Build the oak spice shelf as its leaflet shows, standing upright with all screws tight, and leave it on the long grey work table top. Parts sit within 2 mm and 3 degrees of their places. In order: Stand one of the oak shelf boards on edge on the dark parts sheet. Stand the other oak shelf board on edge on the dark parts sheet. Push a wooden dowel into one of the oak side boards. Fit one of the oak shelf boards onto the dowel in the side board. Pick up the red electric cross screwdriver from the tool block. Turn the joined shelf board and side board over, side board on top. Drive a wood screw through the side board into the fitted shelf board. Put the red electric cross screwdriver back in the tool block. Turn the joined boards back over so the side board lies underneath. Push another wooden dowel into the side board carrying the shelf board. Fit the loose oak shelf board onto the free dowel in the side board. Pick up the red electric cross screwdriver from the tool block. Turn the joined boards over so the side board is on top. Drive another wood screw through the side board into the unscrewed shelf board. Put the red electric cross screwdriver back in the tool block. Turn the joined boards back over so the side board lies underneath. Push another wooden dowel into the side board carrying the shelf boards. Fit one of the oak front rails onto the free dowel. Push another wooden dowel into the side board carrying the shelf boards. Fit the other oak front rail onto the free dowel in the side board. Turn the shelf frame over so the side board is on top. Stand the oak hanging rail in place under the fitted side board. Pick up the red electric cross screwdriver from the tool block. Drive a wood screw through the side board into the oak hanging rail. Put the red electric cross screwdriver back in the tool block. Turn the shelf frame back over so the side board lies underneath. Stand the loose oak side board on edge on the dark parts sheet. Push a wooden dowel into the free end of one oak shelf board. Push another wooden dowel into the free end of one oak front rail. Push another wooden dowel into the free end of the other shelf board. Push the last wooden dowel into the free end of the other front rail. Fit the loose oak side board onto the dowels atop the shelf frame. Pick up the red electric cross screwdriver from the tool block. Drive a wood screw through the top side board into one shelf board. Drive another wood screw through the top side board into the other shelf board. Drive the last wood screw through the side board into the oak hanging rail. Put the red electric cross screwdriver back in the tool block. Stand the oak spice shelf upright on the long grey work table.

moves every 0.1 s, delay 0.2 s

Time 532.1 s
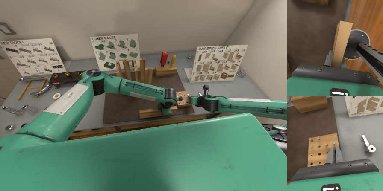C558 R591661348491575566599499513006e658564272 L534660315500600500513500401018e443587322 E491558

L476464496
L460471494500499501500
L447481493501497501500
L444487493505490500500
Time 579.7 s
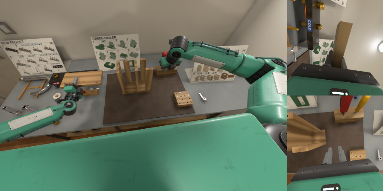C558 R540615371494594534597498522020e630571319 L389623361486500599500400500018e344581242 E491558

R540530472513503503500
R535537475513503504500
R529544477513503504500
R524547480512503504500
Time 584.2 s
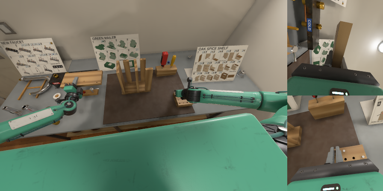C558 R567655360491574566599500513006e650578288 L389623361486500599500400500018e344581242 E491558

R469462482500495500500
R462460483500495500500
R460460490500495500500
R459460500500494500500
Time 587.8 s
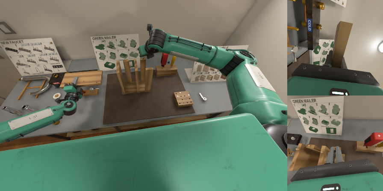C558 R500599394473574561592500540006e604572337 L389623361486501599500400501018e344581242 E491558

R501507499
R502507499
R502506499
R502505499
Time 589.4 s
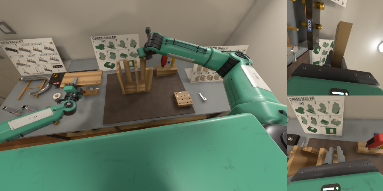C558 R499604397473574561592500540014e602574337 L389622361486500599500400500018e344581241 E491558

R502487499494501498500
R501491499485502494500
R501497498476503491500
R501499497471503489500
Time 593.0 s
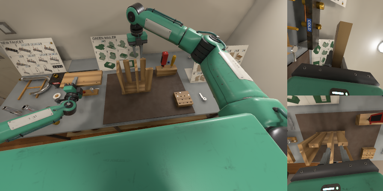C558 R489600394501600497597500525043e569562347 L389622361486500599500400500018e344581242 E491558

R466505493502506501500
R483508496
R496515498501502500500
R500522498
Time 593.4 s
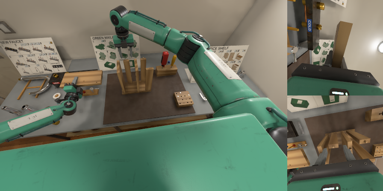C558 R472602391500600500599500515054e554561346 L389622361486500599500400500018e345581241 E491558

R501521499
R501515499
R501506498
hold
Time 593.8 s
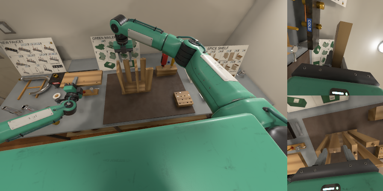C558 R470611391501600500599499514054e551566346 L389622361486500599500400501018e344581241 E491558

hold
R502499499500500501460
R502499499500500501460
R501499499500500500460
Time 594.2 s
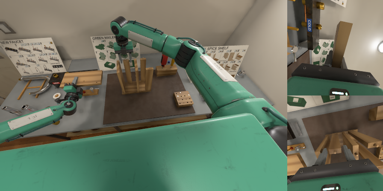C558 R470612391500600500599500514052e552567346 L389622361486500599500400500018e344581241 E491558

hold
hold
hold
R502499499500499500515 L501486499
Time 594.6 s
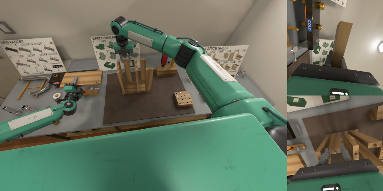C558 R470612391500600500599500514039e552567346 L389622361486500599500400500018e344581241 E491558

L502473499
L505459500
L511453500
L526459501
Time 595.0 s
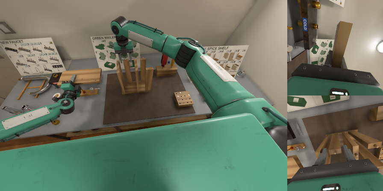C558 R471612391500600500599500514054e552567346 L390615361486501599500400501018e344578240 E491558

L542473502e506508524
R501493499 L555484503e512517538
R502485500 L560490504501500499500
R503473499500499500500 L562492503
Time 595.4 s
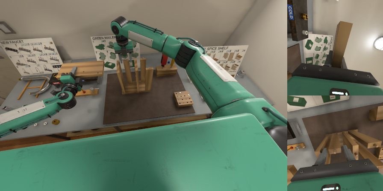C558 R471612391500600500599500515054e552567346 L402601362486500599500400501018e344577244 E491558

R506465497500497500460 L562492502
R514460495499493500460 L563492502e532527549
R520461494498489500460 L563492502e537525550
R520469496497489500471 L563491503e541524548
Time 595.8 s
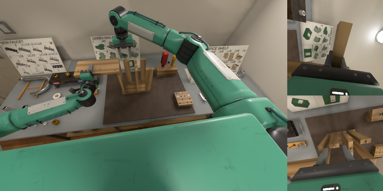C558 R472600390500600500598500518039e552562346 L427599363486500599500400500018e353588262 E491558

R515480497498492499500 L562493503e545523545
R508490497499496499500 L559495503e547520541
L555498503501501500500e547518535
L549502506e543514529
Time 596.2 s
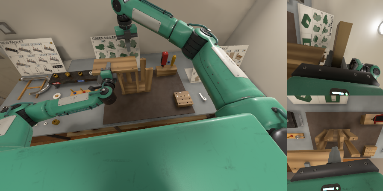C558 R478589389501600497595500531000e557556347 L453596365486500599500400500018e369599283 E491558

L542505509
L531504508
R501499499 L521501505
L511499502
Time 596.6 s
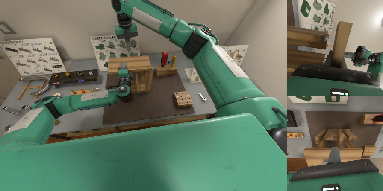C558 R478589389501600497595500531000e557556347 L472598369486500599500400500018e388605296 E491558

hold
hold
hold
hold
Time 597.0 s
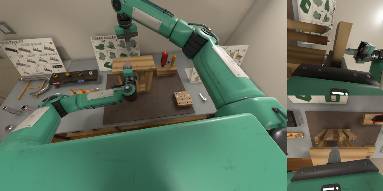C558 R478589389501600497595500531000e557556347 L476598370487500599500400500018e393607298 E491558

hold
R500499498 L501498498
hold
hold
L501498499
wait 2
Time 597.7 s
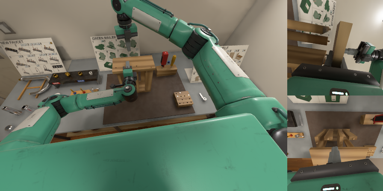C558 R478589389501600497595500531000e557556347 L476598370487500599500400500018e393607298 E491558

L500500502
L499501506
L498502512501500499500
L498503515
L498504516e501496503
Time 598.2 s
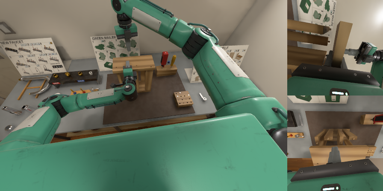C558 R478589389501600497595500531000e557556347 L476599372487500599500400500018e393607298 E491558

L498504514501500499500e501496503
L499503509
L500502503
L500502499
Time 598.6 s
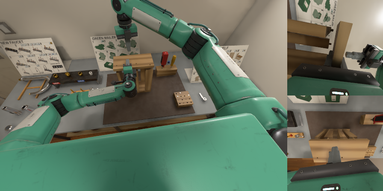C558 R478589389501600497595500531000e557556347 L475602379486499599499400499018e393606299 E491558

L500502498
L500503499
L501503499
L501503499
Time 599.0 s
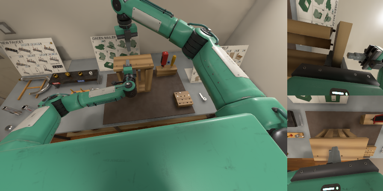C558 R478589389501600497595500531000e557556347 L475603380487499599499400499018e393607299 E491558

L501503498
L501504498
hold
hold
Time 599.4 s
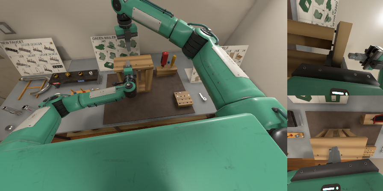C558 R478589389501600497595500531000e557556347 L475604380486498599499400498018e394607299 E491558

R501508499
R501518499
R501527500e502512499
R500531500
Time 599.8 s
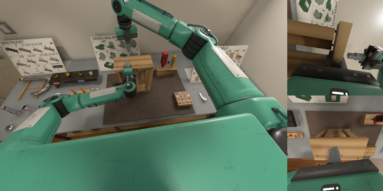C558 R478591389501600497595500531000e557556347 L475604380486498599499400498018e394608299 E491558

R500524499
R501514499
R501508499
R501508499 L501503499
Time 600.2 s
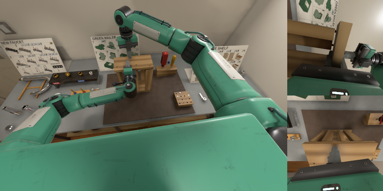C558 R478602389502600497595500531000e558562347 L475605380486498599499400498018e394608299 E491558

R501511499
R501513499
R501515499
R501517499
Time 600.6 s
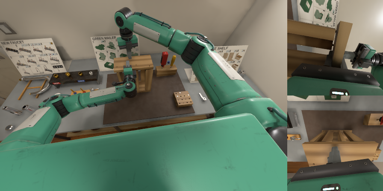C558 R478603390501600498595500531000e558563347 L474605381486499599499400499018e394608299 E491558

R501519499
R502522499
R502524499
R502526499
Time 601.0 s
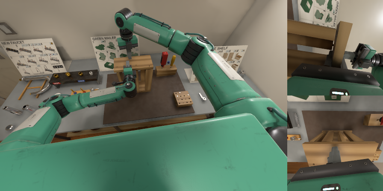C558 R478604390501600498595500531000e558563348 L474605381486500599499400499018e393608300 E491558

R501527499
hold
R501527499
hold
hold
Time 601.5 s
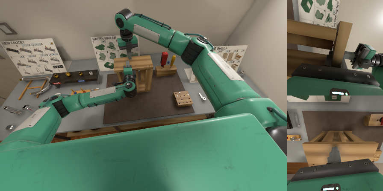C558 R478604391500600499595500531000e558564348 L474606382486500599499400500018e393608300 E491558

R502523499
R502518499
R501511499
R500503499
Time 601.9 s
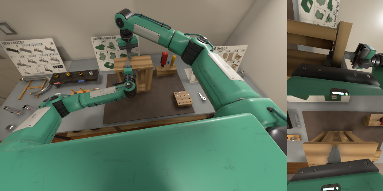C558 R478604391500600499595500531000e558564348 L474606381486500599499400500018e393608300 E491558

R494497498
R484493496
R470492493
R464494492
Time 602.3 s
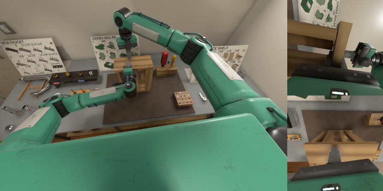C558 R476603389501600497595500531000e557563347 L474605380486500599499400499018e394608298 E491558

R472500494
R485504496
R496507498
R500507499 L502499499
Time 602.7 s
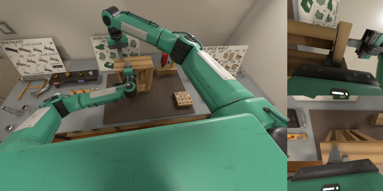C558 R464602387502600496595499531000e545561345 L475606380486500599499400499018e394608298 E491558

R501506499e498500500
R501508499
R501511499
R501513499
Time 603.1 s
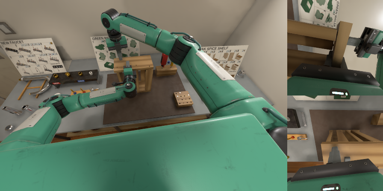C558 R463604387501600497595500531000e543562345 L475606380486500599499400500018e394608299 E491558

R501516499
R501519499
R501521499
R501524499
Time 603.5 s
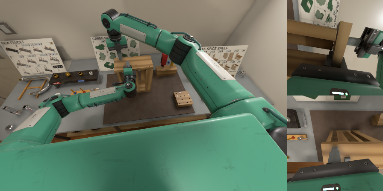C558 R463604388501600498595500531000e543562346 L474606381486500599498400500018e394608299 E491558

R501525499
R501526499
hold
hold
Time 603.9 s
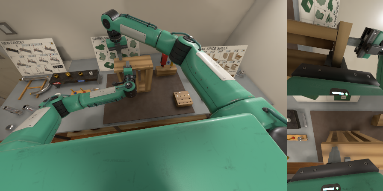C558 R462604388501600499595500531000e543562346 L474606381486500599498400500018e393608300 E491558

hold
R501521499
R501516499
R501509499
R503501499
R511496500
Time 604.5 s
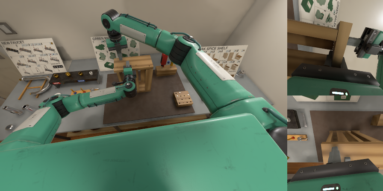C558 R462604388501600498595500531000e543562346 L474606381486500599498400500018e394608300 E491558

R522492502
R537491503
R547494504
R552498505e545501502
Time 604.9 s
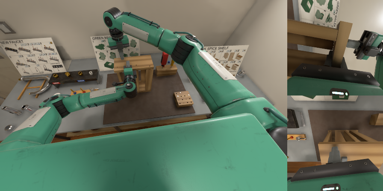C558 R467602388502600497595500531000e548561346 L475605380486500599498400499018e394608298 E491558

R550499505
R539501504
R525504502
R511505500
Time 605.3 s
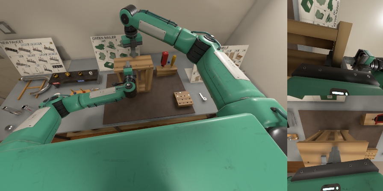C558 R487601390501600497595500531000e566562347 L475605380486500599498400499018e394608298 E491558

R503506499
R501507499
R501507499
R501510499
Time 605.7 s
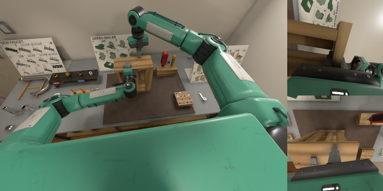C558 R493603391501600497595500531000e572564346 L475605380486500599498400499018e394608298 E491558

R501512499
R501515499
R501518499
R501521499
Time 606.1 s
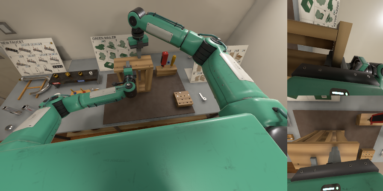C558 R493604392501600498595500531000e572564347 L475606380486500599498400499018e394608299 E491558

R501523499
R501524499
R501525499
hold
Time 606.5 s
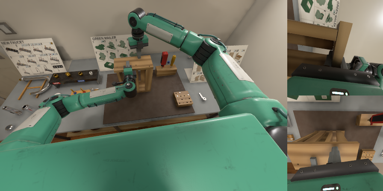C558 R493604393501600499595500531000e572565347 L474606381486500599499400500018e394608300 E491558

R501525499
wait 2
R501521499
R501516499
R501508499
R501498499
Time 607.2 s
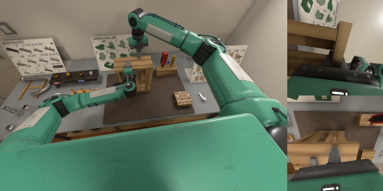C558 R493604393500600499595500531000e572565348 L474606381486500599499400500018e394608300 E491558

R501485499
R502472498500503500540
R508472498502513501540e507487500
R516482501504525502540e516491499
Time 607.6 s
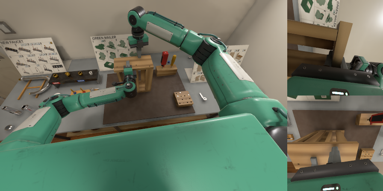C558 R494602392501600497595500531000e571563346 L475605380486500599499400500018e394608298 E491558

R521492503505533502540
R523498503506537502531
R523500504506538502500
R524500504506539503500
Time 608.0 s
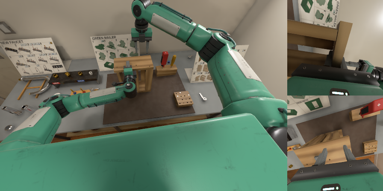C558 R499594393499600502600501500065e578560346 L475606380486500599499400500018e394608298 E491558

R523499503506539504500
R523500504505538505500
R521504506505538506500
R519508507505538507500
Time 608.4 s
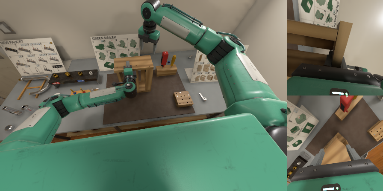C558 R509594395498599512584508446075e588562343 L475606380486500599499400500018e394608298 E491558

R518509508505538508500
R518511509505538509500e514512493
R518511509505537510500e515511492
R518511509505537511500
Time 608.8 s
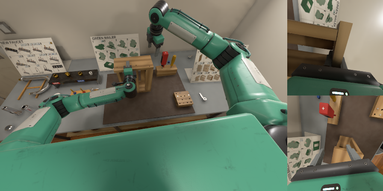C558 R517597398497598520541520411075e596567340 L475606380486500599499400500018e394608298 E491558

R518511509505537512500
R517511509505537513500
R518510509504536513500
R518511509504536513500
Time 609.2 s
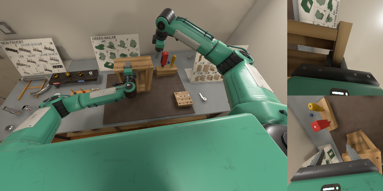C558 R525602403495595530484529406075e603573336 L475606380486500599499400500018e394608298 E491558

R517511509504536514500
R518510509505536516500
R518510509505535517500e511515489
R518511509504534517500
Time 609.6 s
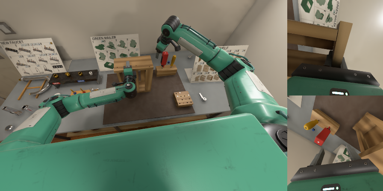C558 R532607407495592538433525430075e607580332 L475606380486500599499400500018e394608298 E491558

R520512510503531517500
R521515511503526515500
R518517511502516508500
R511517510
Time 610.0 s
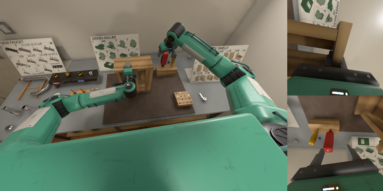C558 R540612412493588547404507473075e612587327 L475606380486500599499400500018e394608298 E491558

R503512507
R500508504
hold
hold
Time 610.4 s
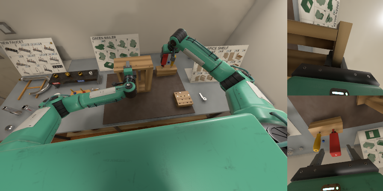C558 R545619417494587549401500487075e613591325 L475606380486500599499400500018e393608298 E491558

hold
hold
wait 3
R500501500
R500504502
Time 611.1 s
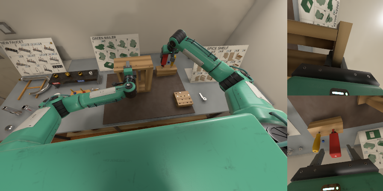C558 R545620417494587549401500487075e613591325 L475606380486500599499400500018e394608298 E491558

R500508505
R499512507501500501500
R498519511
R498524514
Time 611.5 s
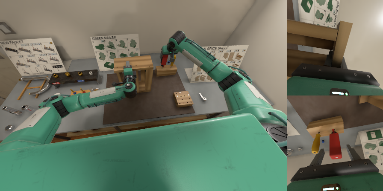C558 R545623419494587549401500487075e612592325 L475606380486500599499400500018e394608298 E491558

R498525514
R499522511
R499514507
R499507503
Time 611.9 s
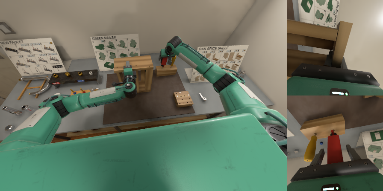C558 R544633425493587550401500486075e607595326 L475606380486500599499400500018e394608298 E491558

hold
hold
R501498499500500500460
R501498499500500500460
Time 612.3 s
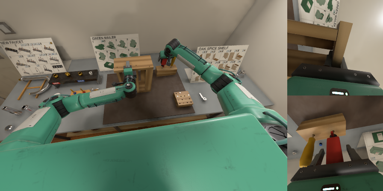C558 R544636427493586550401500486075e605597326 L475606380486500599499400500018e394608298 E491558

R500498499500500500460
R500499499500500500460
R500499499500500500490
R500499499500500500490
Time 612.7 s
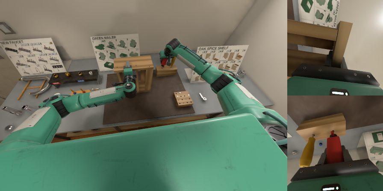C558 R544636427493587550401500486042e605597326 L475606380486500599499400500018e394608298 E491558

R500499499500500500490
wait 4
R500494499
R500488499e500492504
R500476499
R500466499
